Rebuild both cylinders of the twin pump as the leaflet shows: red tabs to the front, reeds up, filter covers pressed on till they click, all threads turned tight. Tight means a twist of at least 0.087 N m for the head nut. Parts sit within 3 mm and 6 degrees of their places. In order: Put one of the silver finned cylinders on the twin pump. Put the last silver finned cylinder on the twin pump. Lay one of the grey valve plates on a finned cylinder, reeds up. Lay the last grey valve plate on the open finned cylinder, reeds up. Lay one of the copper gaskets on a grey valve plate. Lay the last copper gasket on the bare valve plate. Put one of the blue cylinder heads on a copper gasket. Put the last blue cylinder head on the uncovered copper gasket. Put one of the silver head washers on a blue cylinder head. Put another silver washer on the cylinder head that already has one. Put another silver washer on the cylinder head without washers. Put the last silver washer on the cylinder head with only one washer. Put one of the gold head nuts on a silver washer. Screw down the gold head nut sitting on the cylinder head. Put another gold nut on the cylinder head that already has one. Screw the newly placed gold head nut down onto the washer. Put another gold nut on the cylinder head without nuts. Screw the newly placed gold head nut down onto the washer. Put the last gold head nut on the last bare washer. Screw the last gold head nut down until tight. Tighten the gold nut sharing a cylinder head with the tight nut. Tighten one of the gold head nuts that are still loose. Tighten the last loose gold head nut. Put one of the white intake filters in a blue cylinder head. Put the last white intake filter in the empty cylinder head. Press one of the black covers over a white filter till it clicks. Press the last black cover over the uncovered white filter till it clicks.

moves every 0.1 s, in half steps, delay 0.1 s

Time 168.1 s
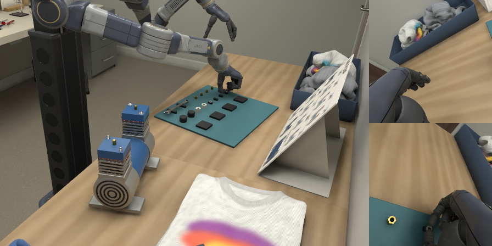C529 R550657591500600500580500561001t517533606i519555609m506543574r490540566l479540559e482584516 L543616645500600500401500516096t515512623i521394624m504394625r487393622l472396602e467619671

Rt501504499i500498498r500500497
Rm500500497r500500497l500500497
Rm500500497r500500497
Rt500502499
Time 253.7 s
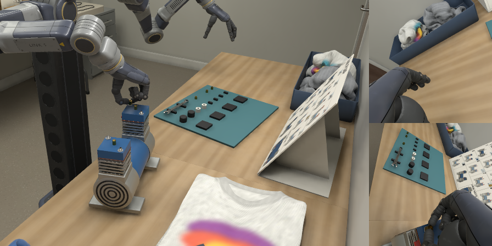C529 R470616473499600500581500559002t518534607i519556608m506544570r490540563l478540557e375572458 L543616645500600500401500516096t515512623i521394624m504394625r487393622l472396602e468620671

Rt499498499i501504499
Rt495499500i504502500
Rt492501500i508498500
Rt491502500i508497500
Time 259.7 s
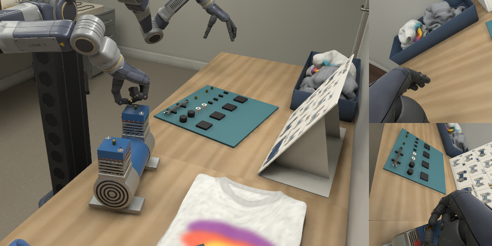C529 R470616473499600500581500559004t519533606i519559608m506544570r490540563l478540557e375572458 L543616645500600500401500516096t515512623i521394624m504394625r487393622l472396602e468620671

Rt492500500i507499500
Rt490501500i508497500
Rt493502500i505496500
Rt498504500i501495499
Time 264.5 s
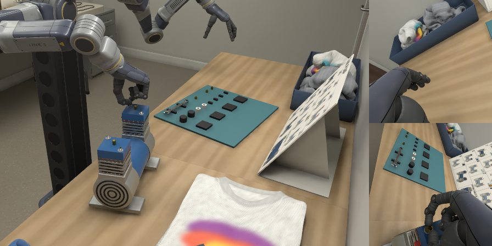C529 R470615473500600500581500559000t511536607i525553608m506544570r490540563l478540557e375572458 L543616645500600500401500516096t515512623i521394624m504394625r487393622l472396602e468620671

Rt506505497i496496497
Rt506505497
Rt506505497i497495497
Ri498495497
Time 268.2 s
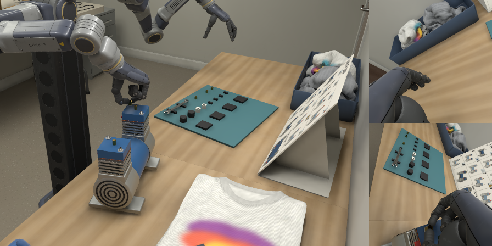C529 R470615473500600500581500559000t518535606i519555608m506544563r490542557l478542551e375572458 L543616645500600500401500516096t515512623i521394624m504394625r487393622l472396602e468620671

hold
Rm500501500r500501499
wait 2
Rt501504498i501497498m500500501r500499501l500500501
Rt500499500i500503500m500499502r500499502
Rt500498500i501505500m500499503r500499503l500499502
Rt497498500i503504500l501499502
Rt493500500i506500500m500500502r500500502l501499502
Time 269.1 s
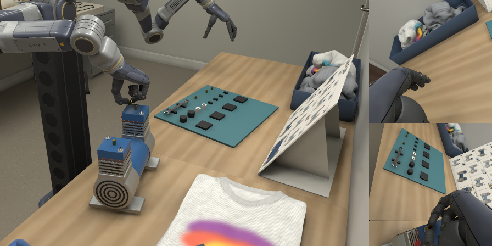C529 R470616473499600500581500559004t518533606i520559608m506544565r490541558l478541552e375572458 L543616645500600500401500516096t515512623i521394624m504394625r487393622l472396602e468620671

Rt491501500i507497500m500500502r500500502
Rt493502500i505496500l500500501
Rt498504500i501496500l500500501
Rt503506499i497493498m500500501r500500501
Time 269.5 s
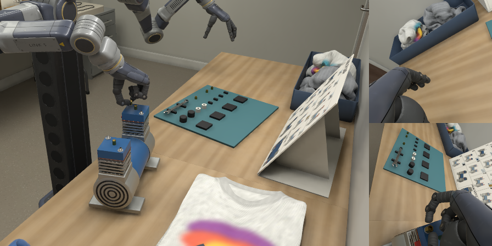C529 R470616473500600500581500559001t509534606i527556608m506544567r490541560l478541554e375572458 L543616645500600500401500516096t515512623i521394624m504394625r487393622l472396602e468620671

Rt506508498i495492497
Rt506506498m500500501r500500501l500500501
Rm500500501
Rt506505497
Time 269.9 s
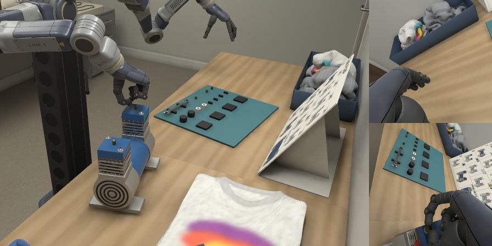C529 R470615473500600500581500559000t511537607i525553608m506544568r490541561l478541555e375572458 L543616645500600500401500516096t515512623i521394624m504394625r487393622l472396602e468620671

Rt506505497i496495497r500500501
Rt507506496i496495496
Rt507506496i496495496
hold
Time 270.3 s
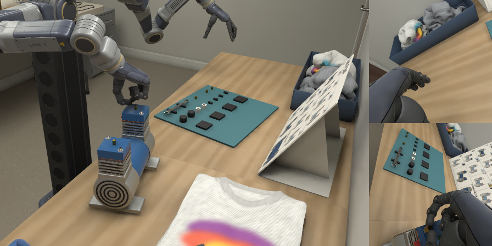C529 R470615473499600500581500559000t515535607i522555608m506544569r490541562l478541556e375572458 L543616645500600500401500516096t515512623i521394624m504394625r487393622l472396602e468620671

Rt505507497
Ri500494497m500500501
Rt502499500i499500500
Rt503499500i499504500
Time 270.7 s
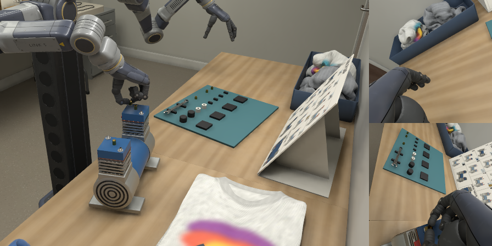C529 R470615473499600500581500559000t518535606i519555608m506544569r490541562l478541556e375572458 L543616645500600500401500516096t515512623i521394624m504394625r487393622l472396602e468620671

Rt502498499i499505499
Rt499498499i500504499
Rt494499500i505501500
Rt490501500i508498500
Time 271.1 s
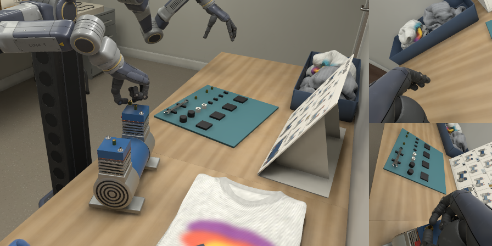C529 R470616473499600500581500559005t519532605i519560607m506544570r490541562l478541556e375572458 L543616645500600500401500516096t515512623i521394624m504394625r487393622l472396602e468620671

Rt490502500i508496500
Rt495503500i504496500
Rt500505500i499494499
Rt505508499i496492498
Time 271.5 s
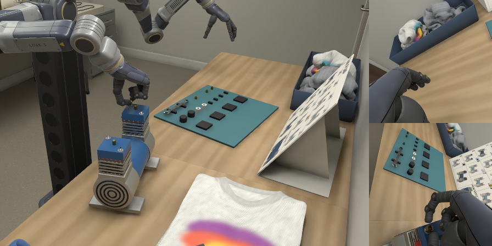C529 R470616473500600500581500559000t509535606i527556608m506544570r490541562l478541556e375572458 L543616645500600500401500516096t515512623i521394624m504394625r487393622l472396602e468620671

Rt505508498i495492497
Rt506505498
Ri496495497
Rt507505497
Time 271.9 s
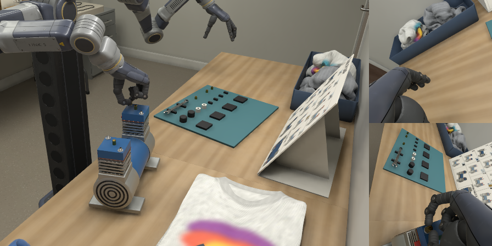C529 R470615473500600500581500559000t511536607i524554608m506544570r490541562l478541556e375572458 L543616645500600500401500516096t515512623i521394624m504394625r487393622l472396602e468620671

Rt507506496
Ri497495496
Rt506507496
hold
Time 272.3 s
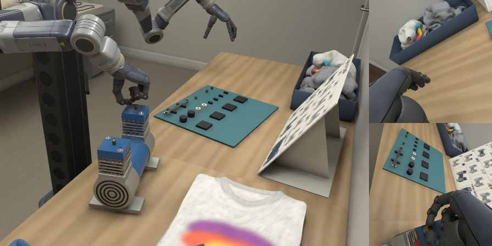C529 R470615473499600500581500559000t516535606i521555608m506544570r490541562l478541556e375572458 L543616645500600500401500516096t515512623i521394624m504394625r487393622l472396602e468620671

Rt505507497
hold
Rt503499499i499502499
Rt502498499i498505499
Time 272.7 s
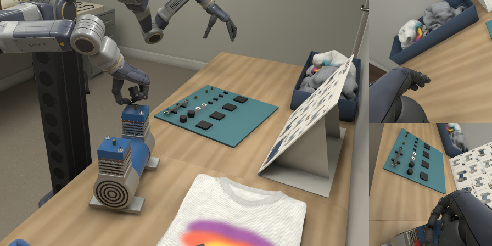C529 R470615473499600500581500559000t518535606i519555608m506544570r490541562l478541556e375572458 L543616645500600500401500516096t515512623i521394624m504394625r487393622l472396602e468620671

Rt501497500i499505500
Rt496498500i503503500
Rt491500500i507499500
Rt489502500i509497500
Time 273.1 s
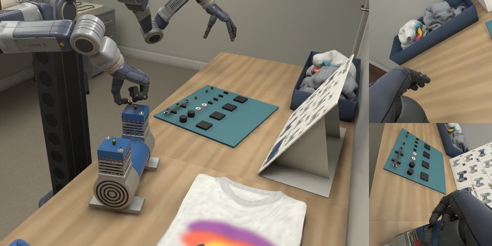C529 R470616473499600500581500559005t518532606i520560608m506544570r490541562l478541556e375572458 L543616645500600500401500516096t515512623i521394624m504394625r487393622l472396602e468620671

Rt492503500i505496500
Rt498504500i501495500
Rt504507499i497492498
Rt506508498i495491497
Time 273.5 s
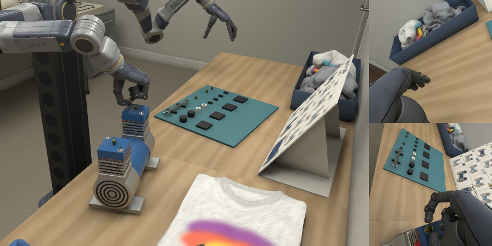C529 R470616473500600500581500559000t509536606i527555608m506544570r490541562l478541556e375572458 L543616645500600500401500516096t515512623i521394624m504394625r487393622l472396602e468620671

Rt506505498i496494497
Rt506505498
Rt506505497
Rt506506497i497495496
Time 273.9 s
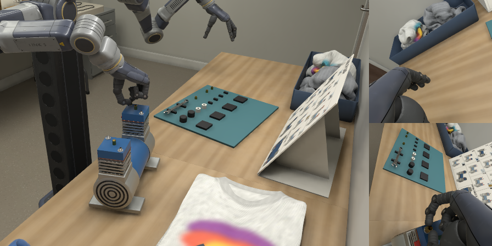C529 R470615473500600500581500559000t512536607i525554608m506544570r490541562l478541556e375572458 L543616645500600500401500516096t515512623i521394624m504394625r487393622l472396602e468620671

Rt506506496i496495496
Rt506506496
Rt506506496
Rt505507497
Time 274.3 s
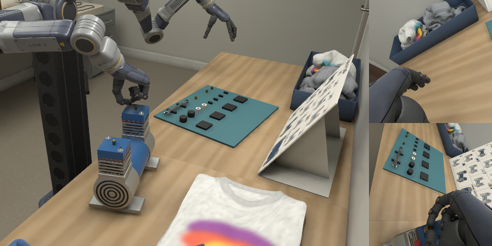C529 R470616473499600500581500559000t516535606i520555608m506544570r490541562l478541556e375572458 L543616645500600500401500516096t515512623i521394624m504394625r487393622l472396602e468620671

Rt505507497
Rt503499500i499501499
Rt503498500i498504500
Rt502497500i498505500
